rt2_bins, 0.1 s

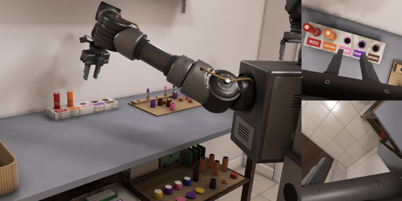R 571 -312 263, 0 0 -100, 0 100 0, 110. L 566 637 166, 33 21 -92, 54 -84 0, 38. Base. Camera -761 623 460, 94 -18 -29, -17 -98 5

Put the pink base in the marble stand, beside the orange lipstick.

0 128 128 128 128 128 128 0 128 110 124 128 129 127 167 128 128 128
